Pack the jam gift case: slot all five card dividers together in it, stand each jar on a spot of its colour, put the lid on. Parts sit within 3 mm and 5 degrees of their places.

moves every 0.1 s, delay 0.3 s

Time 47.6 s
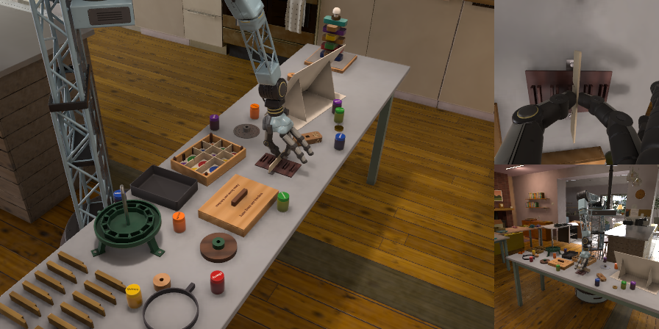C536 R538779662515598491586483451000t500488675i530614666m500508677r470614666e486604656

R467471496499479501500i500492505r500492505e496460510
R467485498499481501500i500492504r500492504e494476500
R467496499499483501500e486491477
R466498496499484501500e479497462
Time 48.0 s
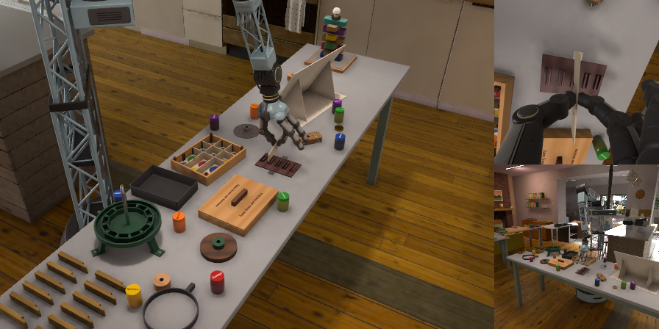C536 R530761661517598494594482471000t500488675i530603673m500508677r470603673e482584656

R459500494499481501500i500496501r500496501e476500459
R453502496499476501500e474502458
R447504496499472501500e471505457
R443505494499471500500e468506456
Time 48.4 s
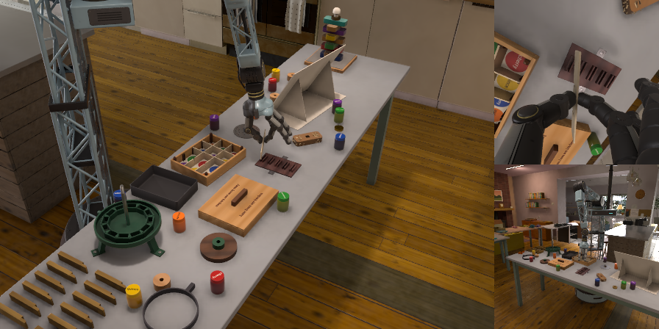C536 R519760659517598496598483492000t500488675i530597675m500508677r470597675e477582647

R441506494498471500500e468508459
R441506495498470499500e470509465
R441507495498470499500e471507468
R441508494499470500500e472508471
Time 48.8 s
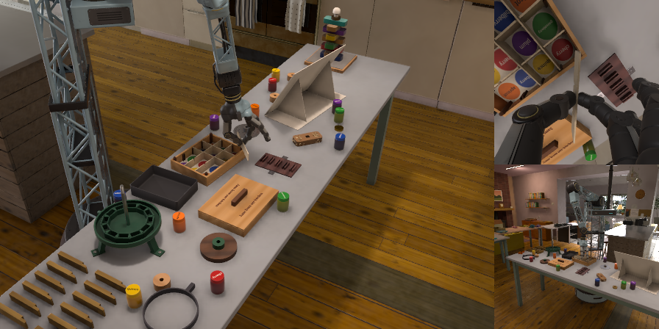C536 R496762657518598500594483531000t500488675i530594676m500508677r470594676e466584629

R443509494499473500500e472512473
R446510495499477500500e473513475
R456510497499485500500e478514480
R469508498500493500500e484512486
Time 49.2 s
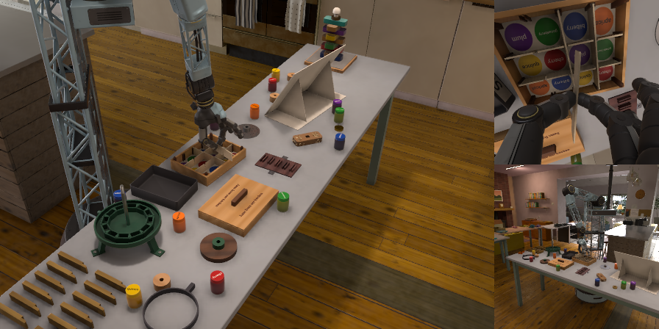C536 R472765655518598505572484567000t500488675i530594676m500508677r470594676e453587615

R484506498500498500500e492508493
R494503499e498503498
Re502500501
hold
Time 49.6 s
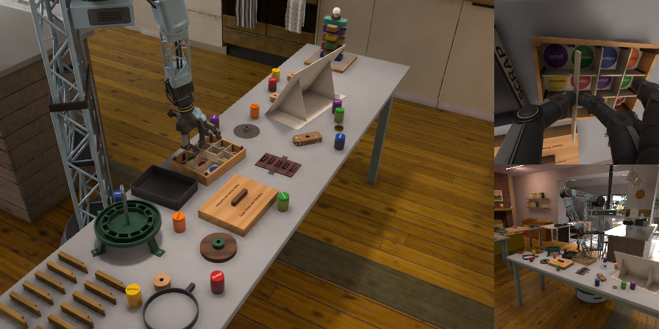C536 R456769653517598508558484580000t500488675i530594676m500508677r470594676e443593605

hold
R500502500
R500505500
R500508501
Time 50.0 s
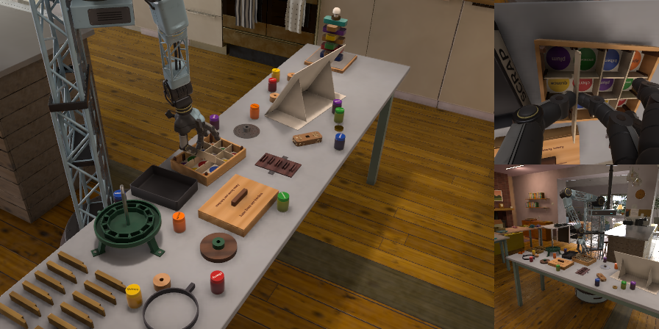C536 R456769653517598508558484580000t500488675i530594676m500508677r470594676e443593605

R499510501499500499500
R499510501500500500500
R499509500501500502500
R501508500502500503500
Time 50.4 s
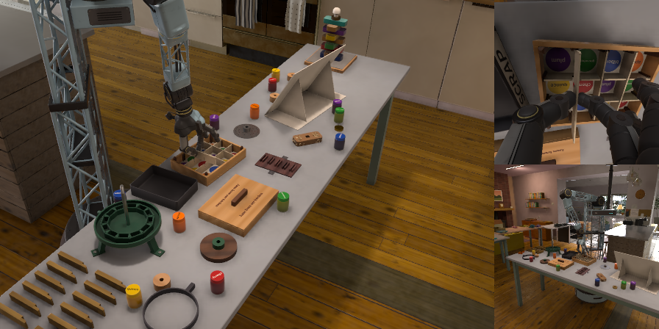C536 R455771653517598508558484580000t500488675i530594676m500508677r470594676e444595605

R502507500503500504500
R502508499504500504500
R502509498504500503500
R501510499503500502500
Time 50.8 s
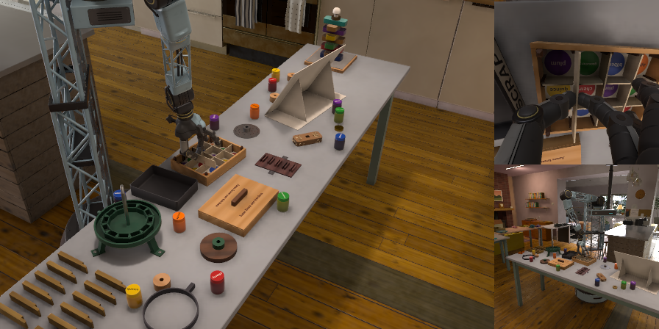C536 R455775654515598509559484579000t500489675i530594676m500508677r470594676e445599606

R501511499502500500500e492513493
R500511500e490513491
R500511500501500499500e494512494
R501508500e499507498
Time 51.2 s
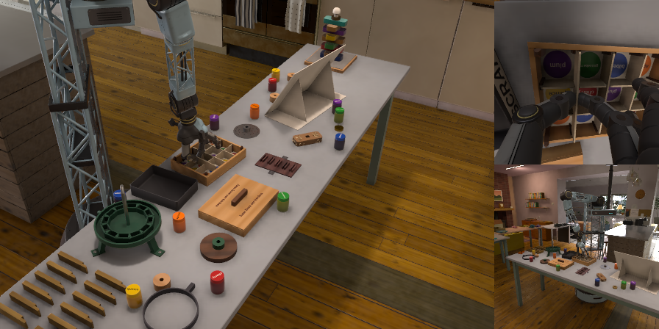C536 R456779653511598514559482579000t500489675i530594676m500508677r470594676e447600607

hold
hold
R500501500t500517492m500476488
R500500500t500508497m500489495
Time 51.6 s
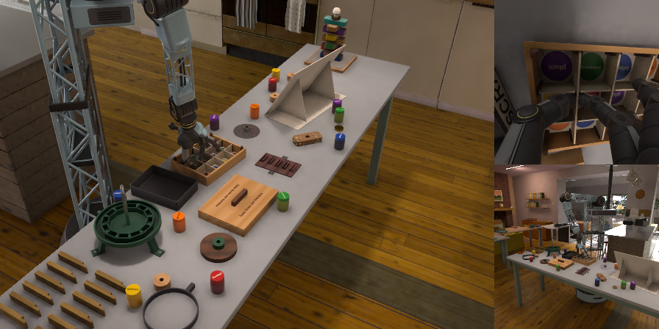C536 R456782653511598515559481578000t500489675i530594676m500508677r470594676e445605605

Rt500499500m500499500
Rm500501500
Rt500499500
R501499500t500499500
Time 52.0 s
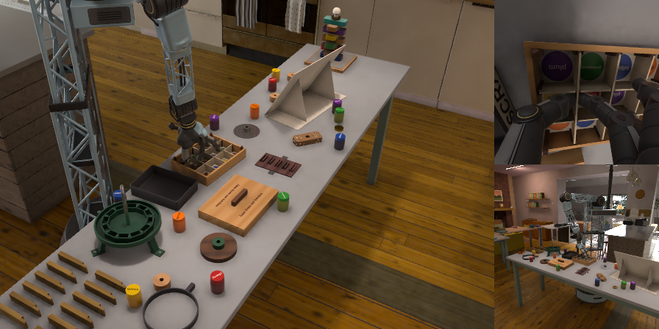C536 R456782653512598515559481578000t500488675i530594676m500509677r470594676e445605605

R500492500t500498500i500504498m500501500r500504498
R501482501t500494500i500509496m500506500r500509496
R503470507t500489500i500519490m500511500r500519490
R508464517t500488500i500517490m500513500r500517490
R517470534t500488500i500516490m500513500r500515490e525475525
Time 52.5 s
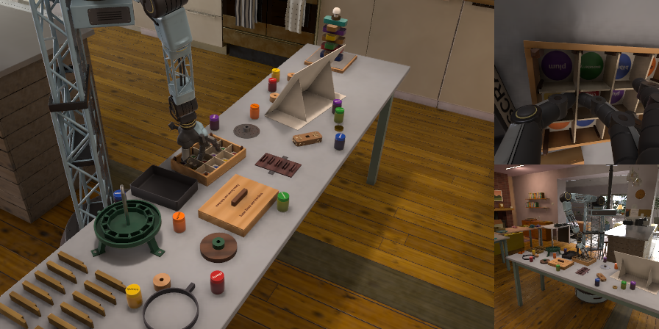C536 R456781653512598515559481578002t500486676i530595676m500511677r470595676e445604605

R525482549499500501500t500488500i500512491m500512501r500512491e539486535
R529492559t500488500i500509493m500512501r500509493
R530496560499499501500t500488500i500506495m500511500r500507495
R529498560499499501500t500491500m500509500r500504497
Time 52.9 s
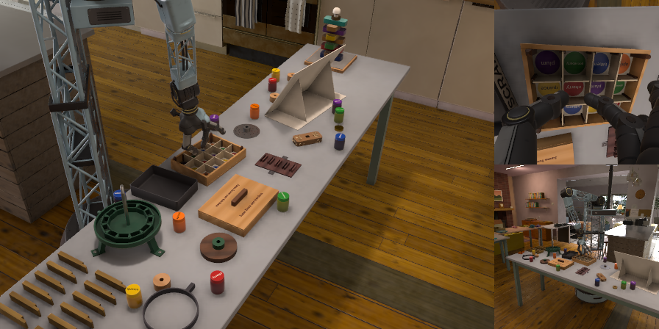C536 R459768660512598515559481578026t500475676i530614665m500524677r470614665e449592610

R529499560499500501500t500494500m500505500e546501559
R530500560499500501500e542500562
R530500559499500501500e537499563
R529499558498500501500e533497566
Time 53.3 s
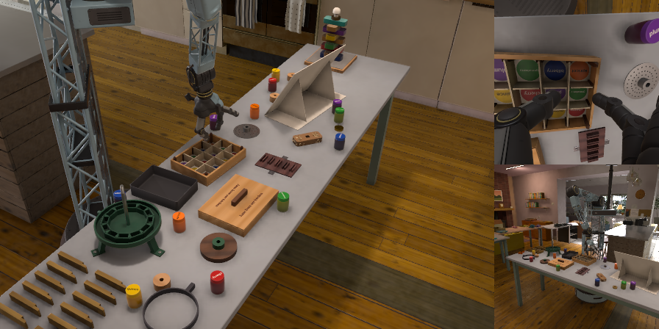C536 R471766684510599513559483579052t500462676i530625657m500537678r470624657e469591630

R529499557e528497566
R527499556499499501500e523495564
R526499553499499501500e518495563
R525499550499500501500
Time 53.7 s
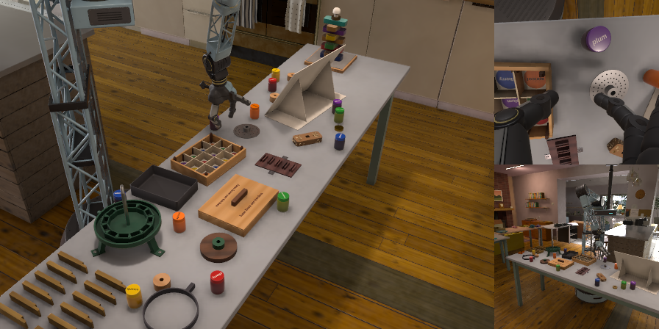C536 R484766711508599511560486579057t500459676i530625657m500539678r470625657e487590664

R523500547
R522500544499500500500
R519499538e503493561
R517499533499500500500e500493557
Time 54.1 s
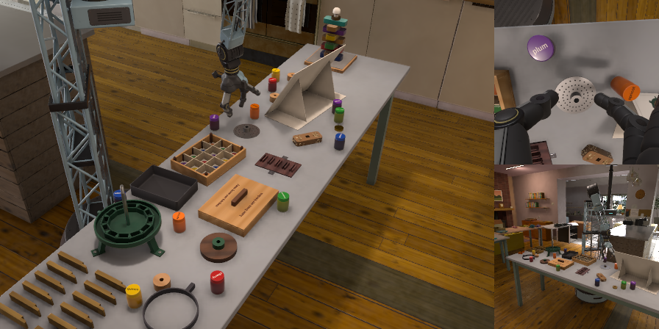C536 R493766730507599510559488579057t500459676i530625657m500539678r470625657e492588684

R515500529499500501500e497494555
R514500528e494495559
R513500526e491495559
R511499523e488495559
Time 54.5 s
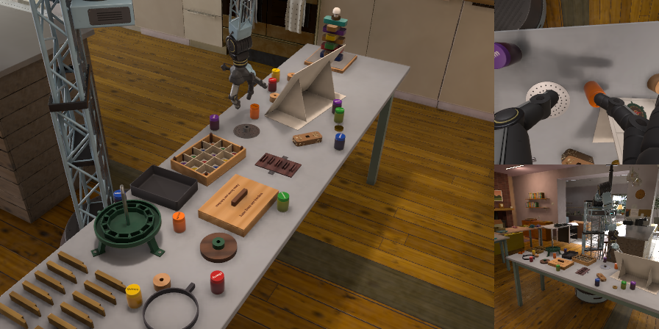C536 R501766746507599509560489579057t500459676i530625657m500539678r470625657e493585710

R510500519499500500500
R510499519e481499563
R510500520e479502560
R512499522e479505554
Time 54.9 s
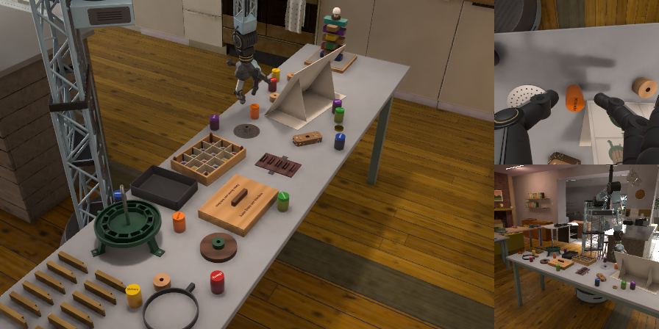C536 R507766758506599508560490580057t500459676i530625657m500539678r470625657e488583740

R514500527499500500500e477508553
R518499534e477512550
R520500540499500501500e477514546
R523500548e479518540
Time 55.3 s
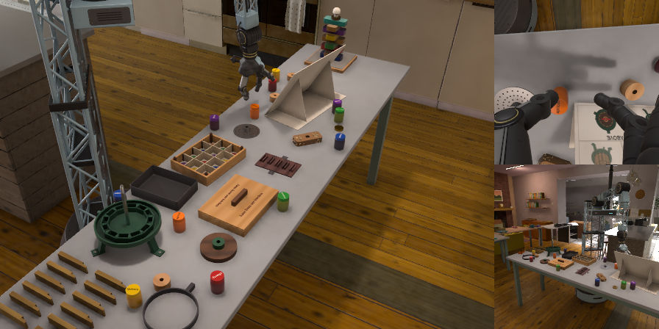C536 R511766766505600508560491580057t500459676i530625657m500539678r470625657e481584758

R527500554498500500500e476522541
R530500558498500500500e473529543
R530501560e474534539
R527503555500500500500e480536529
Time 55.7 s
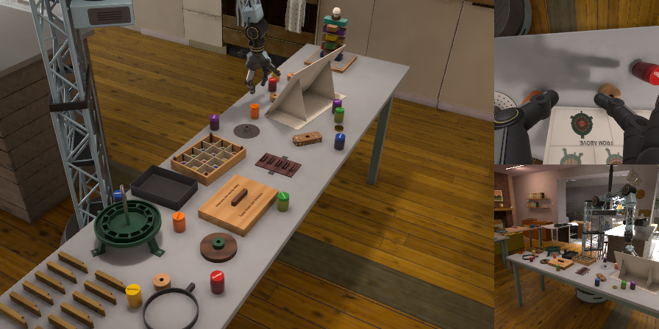C536 R519766781504600507560492580057t500459676i530625657m500539678r470625657e472589777

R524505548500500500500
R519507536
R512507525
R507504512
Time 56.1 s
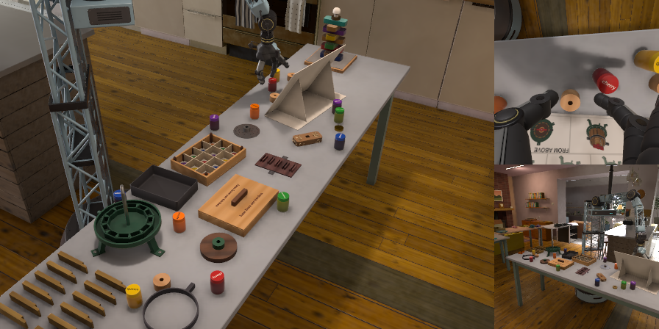C536 R530766805503600504560495580057t500459676i530625657m500539678r470625657e461603792

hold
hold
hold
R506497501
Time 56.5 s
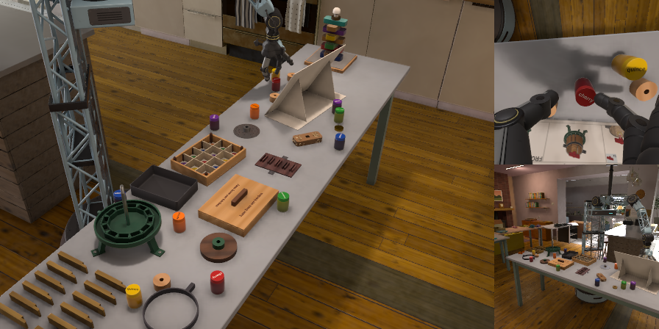C536 R535768817502600503560496580057t500459676i530625657m500539678r470625657e458613796

R513494503
R525497506
R532504508
R531507508
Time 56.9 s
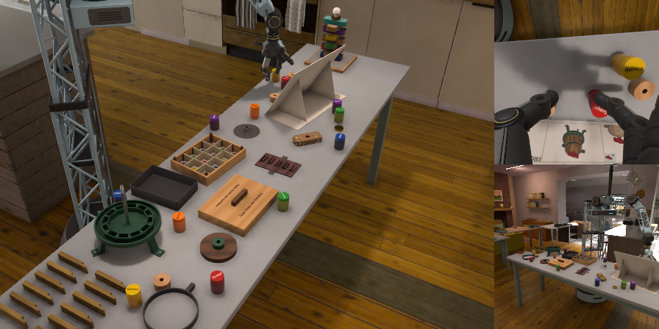C536 R536768817503600504560495580057t500459676i530625657m500539678r470625657e459613795

R522506507
R512503503501500499500
hold
hold
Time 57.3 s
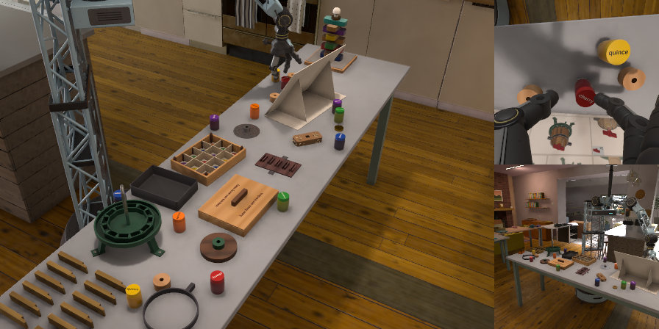C536 R547768820502600504560496580057t500459676i530625657m500539678r470625657e462623791

hold
R504505502t500503500m500496500
R508510504t500505500m500495500
R506517502m500495500
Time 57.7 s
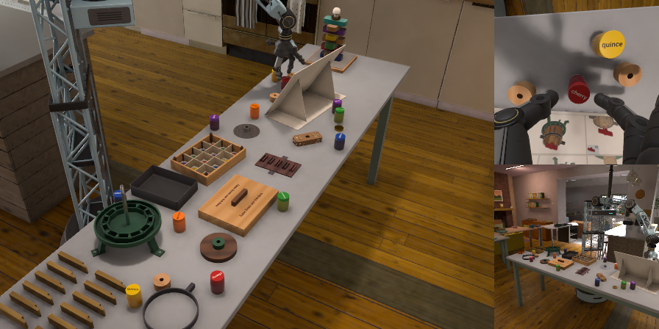C536 R550769821503600504560495580057t500459676i530625657m500539678r470625657e464626789

R503517501t500505500m500495500
R500513499t500505500m500495500
R500505500t500505500m500495500
Rt500505500m500495500
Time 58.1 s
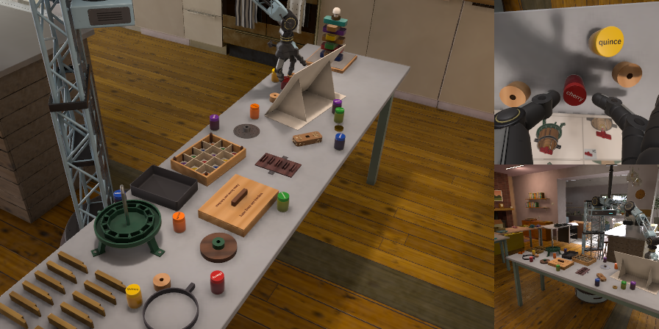C536 R552773822503600504560495580049t500462676i530625657m500535678r470625657e464633787

Rt500499500m500495500
R500501500m500499500
Rt500503499m500495498r500499501
Rt500507498i500496503m500491497r500496504
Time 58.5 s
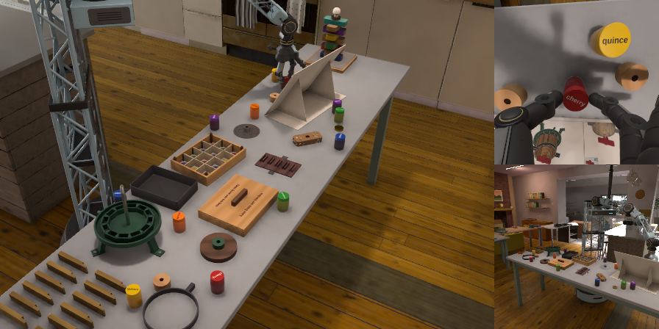C536 R553776822503600504560495580039t500467676i530625657m500529678r470625657e465637786

R500499499t500509498i500492507m500488497r500493506
R500491499i500492506m500489497r500491507
R500480500i500492506r500490507e497479508
R500463501i500492506r500493505e494462513
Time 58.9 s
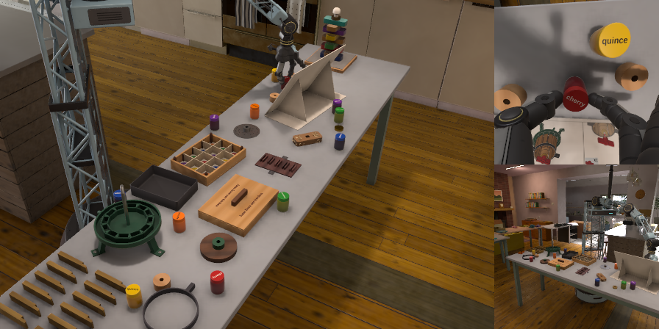C536 R553776822503600504560495580037t500467675i530624658m500527678r470624658e465637786

R498452497i500492505e495449513
R493451484i500492505r500501499e495439511
R486457470i500492505
R478471456i500492505
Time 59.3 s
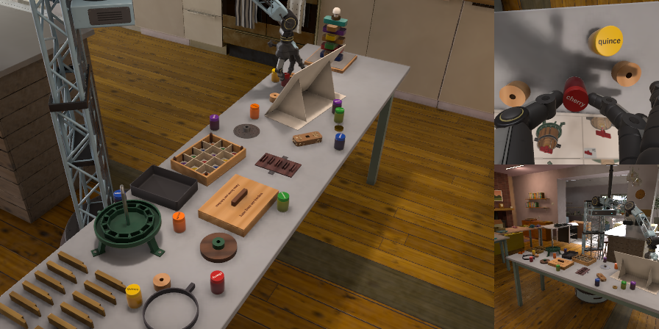C536 R552769822503600505560494580036t500468675i530614666m500527678r470607671e464629788

R473483446i500492504
R468495439
R468500439e510464480
R467502440i500496502r500505497e512469476
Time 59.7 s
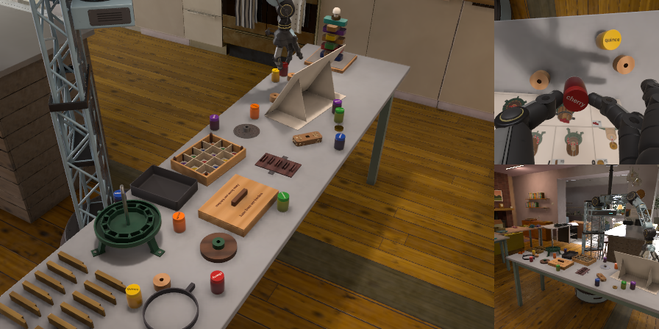C536 R548752812504600505560493580036t500468675i530604672m500527678r470603673e463603791

R466503441e516473470
R465503441e519474462
R465503441
R467503444
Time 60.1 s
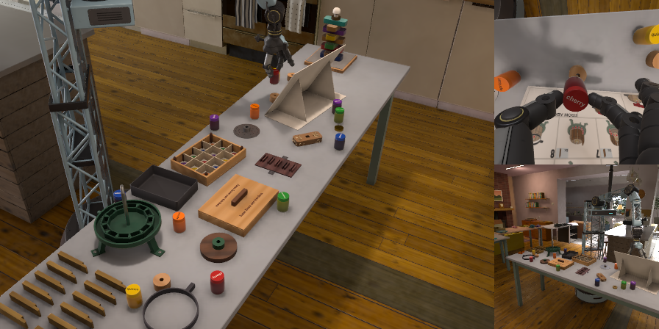C536 R535752787504600505560493580036t500468675i530598675m500527678r470603673e467587782

R470503448e520484452
R472503451
R474503454
R476502456
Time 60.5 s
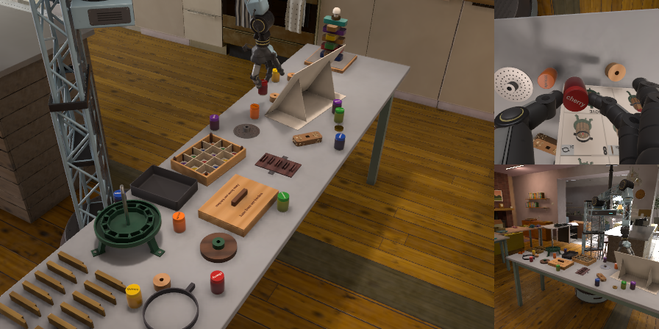C536 R521753763504600505560494580036t500468675i530595677m500527678r470608671e476576763

R478502457
R479502457
R479502456
R480502451
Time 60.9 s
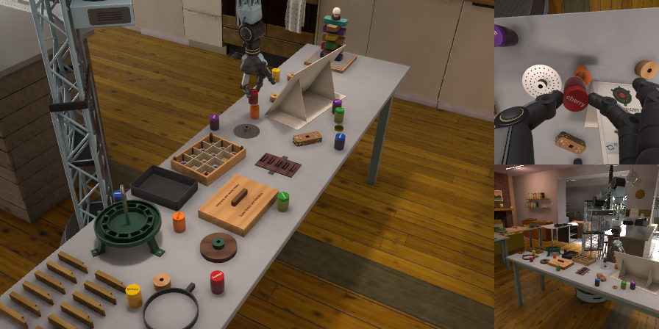C536 R511755744504600505560494580036t500468675i530595677m500527678r470608671e485572739

R479503446e503502439
R479503441
R480504437
R481504432
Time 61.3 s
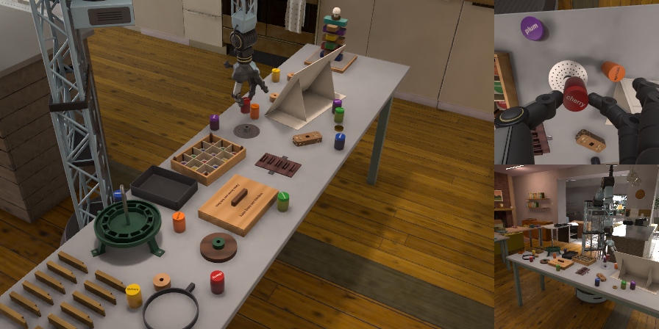C536 R502756726504600505560494580036t500468675i530595677m500527678r470608671e489572712

R485504433
R488505437
R493507442
R496508452
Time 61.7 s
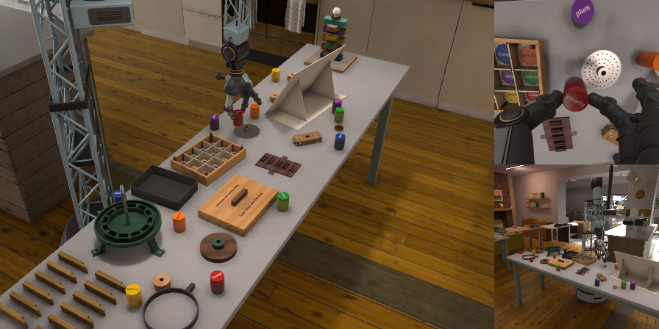C536 R495757701504600505560494580036t500468675i530595677m500527678r470608671e488573686

R498507465
R500505481
R500502492499500500500
R500500499
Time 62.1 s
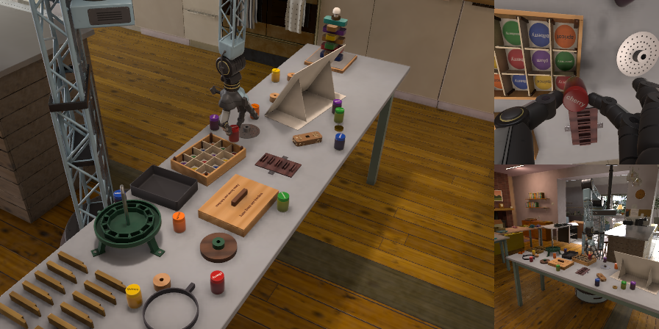C536 R491761675503600505560494580036t500468675i530595677m500527678r470608671e483577662

hold
hold
hold
R500507500
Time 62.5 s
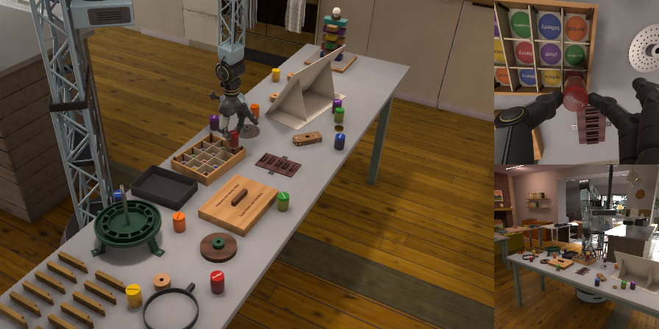C536 R491762672503600505560494580036t500468675i530595677m500527678r470608671e483577661

R500515500
R500524500
R500527500
R499523501
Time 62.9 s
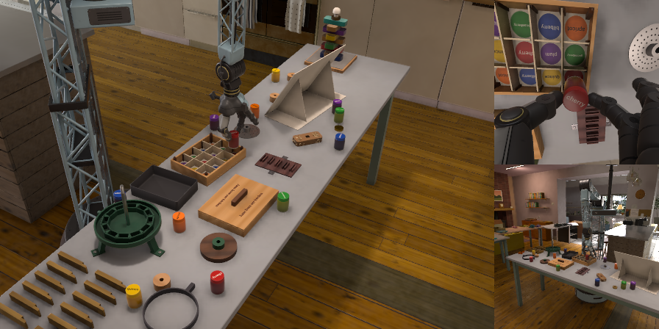C536 R492763672503600504560495580036t500468675i530595677m500527678r470608671e483578662

R500515500
R500507500
hold
hold
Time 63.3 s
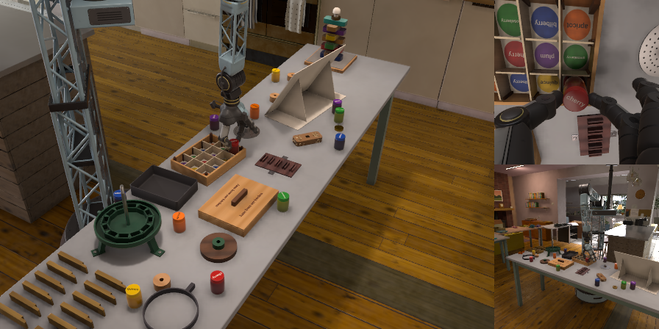C536 R491773672503600504560495580036t500468675i530595677m500527678r470608671e485588661

hold
R500500500500499500500t500506499m500492498
R500500500500498500500t500502500m500497500
R500500500500498500500t500499500m500501500
hold
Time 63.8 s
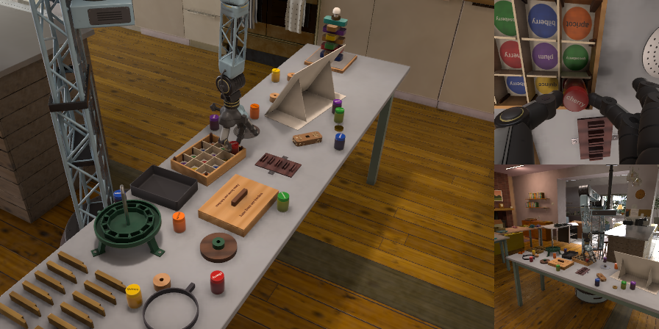C536 R491775672503600504560495580036t500468675i530595677m500527678r470608671e486590660

R500500500t500499500
R500498500t500499500m500501500
R500491500500501500500t500496500m500503500
R500483502500502500500t500493500i500510495m500509500r500506496
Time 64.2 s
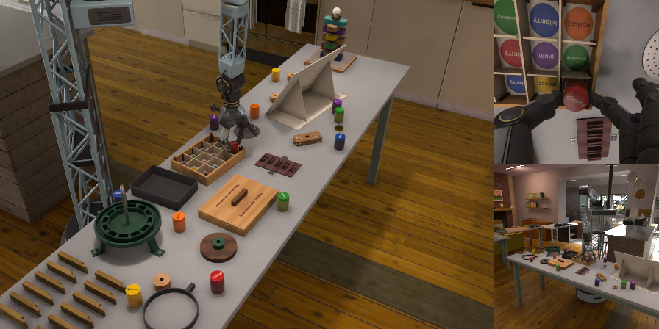C536 R491775672503600504558495581039t500467676i530595677m500529678r470608671e486590660

R504478516t500492500i500517491m500510500r500507495
R509479532500499500500t500495500i500521487m500507500
R513484547500496500500i500519487r500511491e511484544
R515488553500495500500e512489551
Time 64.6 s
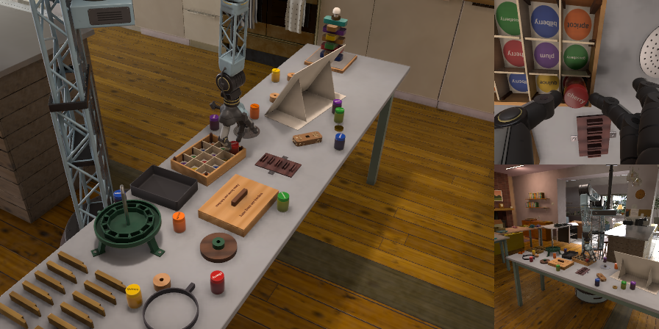C536 R492771672503600504559495580045t500464676i530597676m500532678r470609670e485587661

R515491555500494500500i500508493r500509493e511490555
R516492556500494500500i500504496r500509492e509491557
R516493557500494500500r500505496e507493560
R516494556500494500500i500502498r500503497e505496561
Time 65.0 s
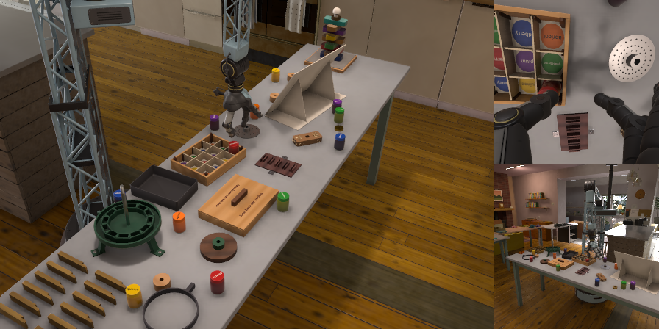C536 R497764691503600505555494583057t500459676i530621660m500539678r470618663e490579682

R515498555500493500500e503500560
R516501556500493500500r500501499
R515506556500494500500r500504497
R516509555500494500500
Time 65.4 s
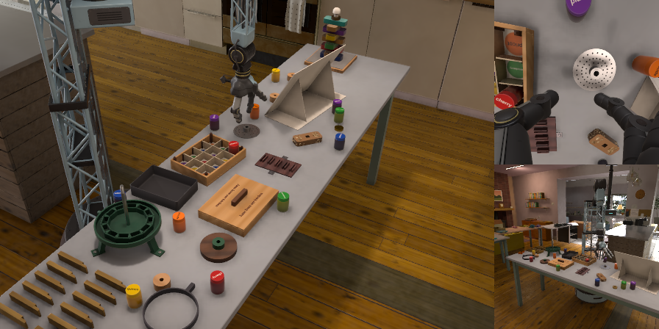C536 R502761711503600505549494587057t500459676i530624657m500539678r470624658e491577701

R514513552500495500500r500502498
R514514547500496500500e494517551
R511513537500497499500
R507509526
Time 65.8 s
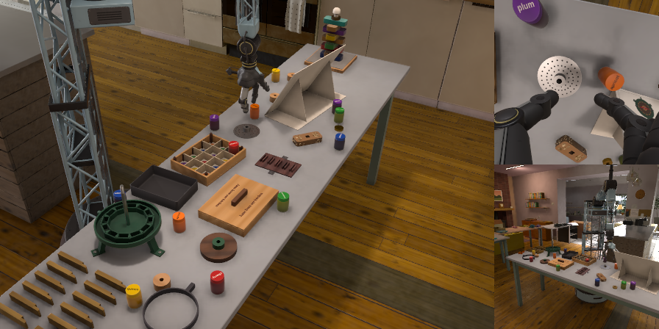C536 R508763734502600505541495591057t500459676i530624657m500539678r470624657e491580725

R504504512
hold
hold
hold
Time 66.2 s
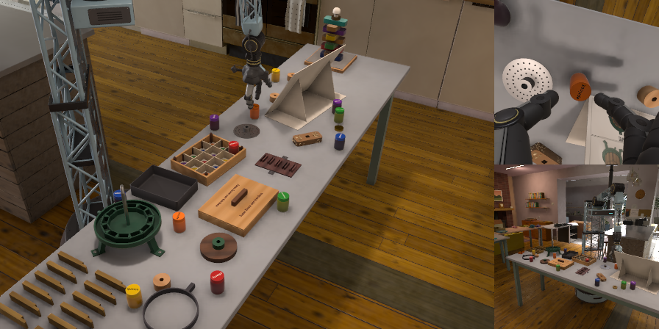C536 R513769751502600505537495593057t500459676i530624657m500539678r470625656e488586743

R501507501t500503500m500496500
R502513502t500505500m500495500
R502518502500500501500m500495500
R502517501t500505500m500495500
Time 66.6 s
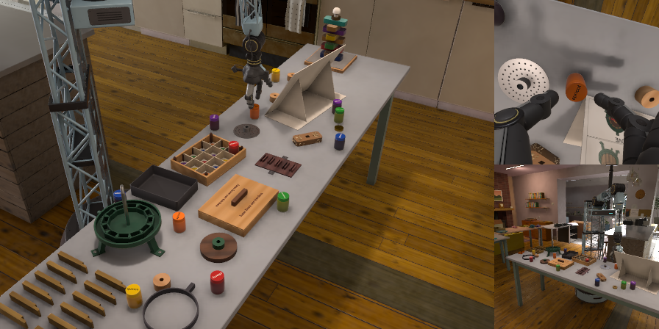C536 R513769751502600505537494593057t500459676i530624657m500539678r470625657e488586742

R500513500t500505500m500495500
R500506500t500505500m500495500
Rt500505500m500495500
Rt500499500m500495500
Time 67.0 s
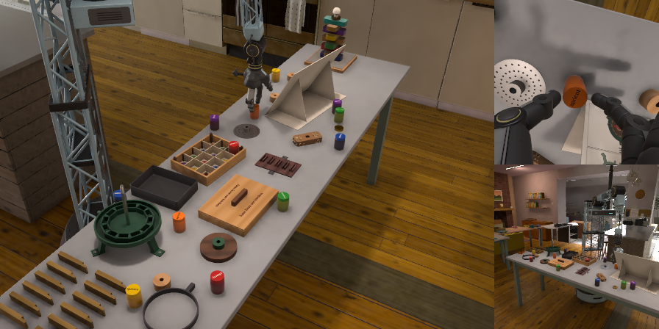C536 R514775752501600505537495593047t500463676i530624657m500534678r470625657e489593743

Rt500501500m500498499
Rt500504499i500497503m500493498r500496503
Rt500508498i500493506m500490497r500493506
R500499500i500493506m500489497r500493506
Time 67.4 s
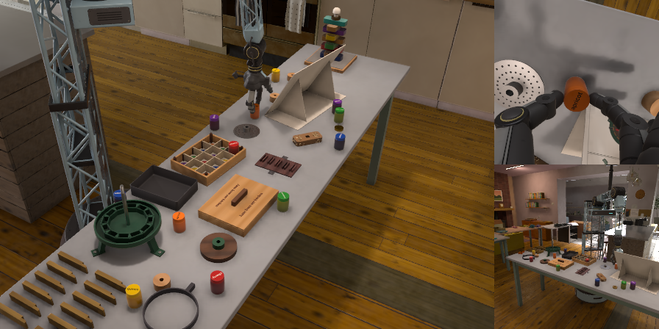C536 R514777752502600505537495593039t500467676i530624657m500529678r470625657e489594743

R500492500t500508498i500492506m500488497r500492506
R500482499i500492506r500492506
R500467499i500492506r500492506
R498455498i500492505r500492505
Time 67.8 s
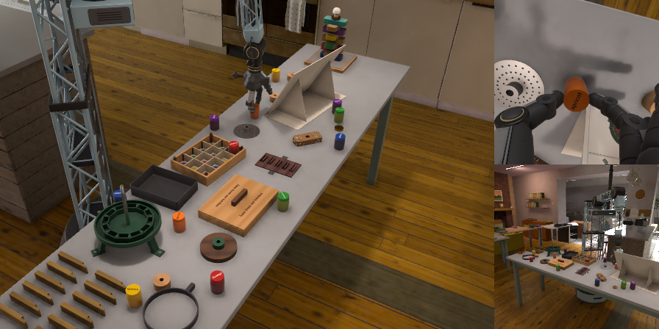C536 R514777752502600505537495593037t500468675i530618662m500528678r470618662e489594743

R492452490i500492505r500492505
R484457479i500492505r500492505
R476472466i500492505r500492505
R471485458i500492504r500492504
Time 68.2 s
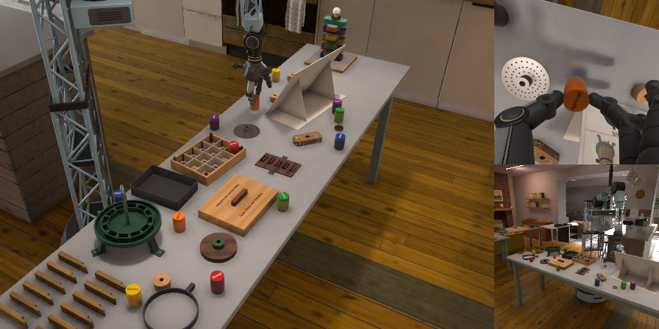C536 R513762751502600505537494593036t500468676i530608669m500528678r470608669e487583743

R468497455
R468502455
R467506455i500497501r500497501
R467507455e505507439
